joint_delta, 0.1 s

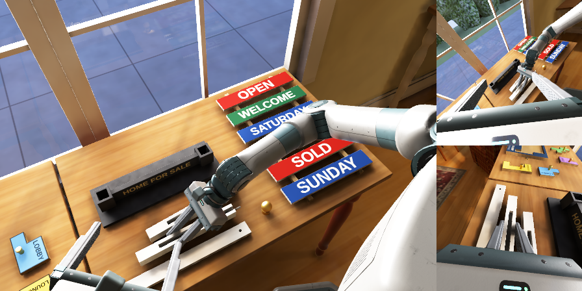R joints 48 23 -76 112 -139 55 16, 522 125 34, 26 66 -70, 93 -37 -1, 30. L joints 27 58 15 144 -79 83 -5, 437 253 391, 49 -68 -55, -86 -46 -19, 128. Torso joints 717. Base. Camera 179 340 951, 39 -47 -79, -78 -63 -2

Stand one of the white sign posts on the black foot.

R522567522557626436464471 L502501498501500500502500 B500500500
